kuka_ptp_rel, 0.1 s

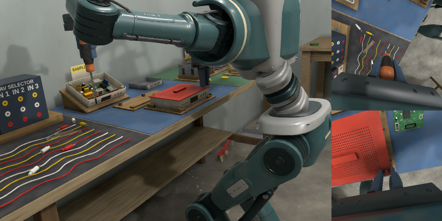R joints 96 39 -103 134 -93 81 -86, 295 -113 59, -1 0 -100, 1 -100 0, 21. L joints 119 70 -94 103 -74 110 -46, 396 365 255, -1 -1 -100, -99 -14 1, 29. Torso joints 290. Base. Camera -394 969 376, 61 -73 -31, -78 -62 -8

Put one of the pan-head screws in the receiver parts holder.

R: PTP_REL {A1 -0.03, A2 -0.04, A3 0.00, A4 -0.06, A5 0.01, A6 -0.01, A7 -0.01}
R: GRIP(14.2)
L: GRIP(0.0)
